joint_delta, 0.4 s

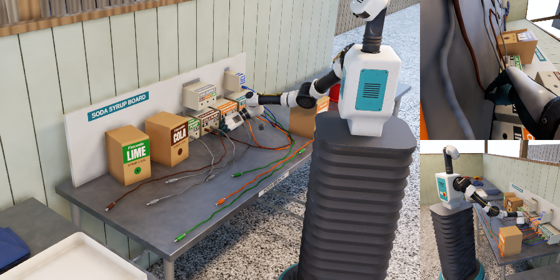R joints 28 32 46 87 -47 -128, 575 -458 14, 65 -23 -73, 46 88 13, 0, tips 13 39 126, 16 54 126, 6 44 66, -10 40 59, -21 39 53. Torso joints 432. Base. Camera 319 1708 1053, 13 -89 -44, -99 -15 1

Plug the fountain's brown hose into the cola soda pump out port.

R351508727390557686500t503518494i503484494m500501496r499502498l500501498 B500500500
